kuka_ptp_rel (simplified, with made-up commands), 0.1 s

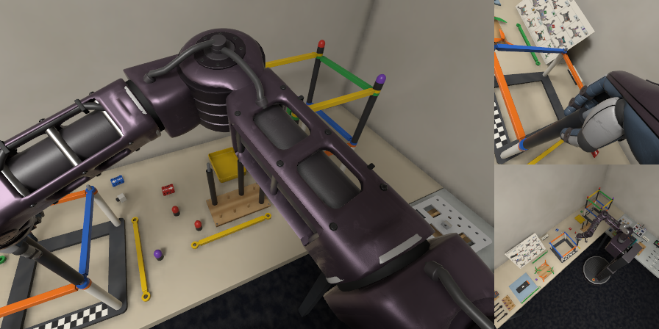R joints 105 -5 -98 103 64 -71 86, 402 213 1121, 1 2 -100, 86 51 2, 13, tips 12 25 104, 21 49 105, 5 51 105, -8 36 47, -17 33 44. Torso joints 759. Base. Head -23 47. Camera 125 -31 1480, 63 -26 -73, -39 -92 0

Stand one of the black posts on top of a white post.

PTP_REL {A1 -0.10, A2 -0.03, A3 -0.09, A4 0.00, A5 -0.13, A6 0.03, A7 0.06}
GRIP(0.0)
